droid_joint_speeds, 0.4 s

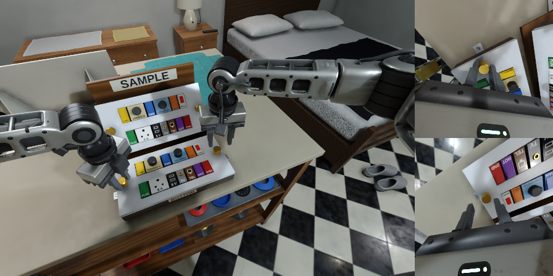R joints 81 28 -93 92 -98 83 -115, 460 -96 97, 0 0 -100, 1 100 0, 45. L joints 77 48 -97 112 75 -78 131, 387 181 63, 0 0 -100, 90 -43 0, 24. Torso joints 434. Base. Head -8 48. Camera 117 -11 505, 66 -9 -75, -14 -99 0

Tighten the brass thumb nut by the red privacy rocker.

[-0.02, -0.04, -0.01, -0.03, -0.02, -0.03, -0.16, 0.59, 0.00, 0.00, 0.00, 0.00, 0.00, 0.00, 0.00, 0.87, 0.000, 0.000, 0.000, 0.000, 0.00, 0.00]
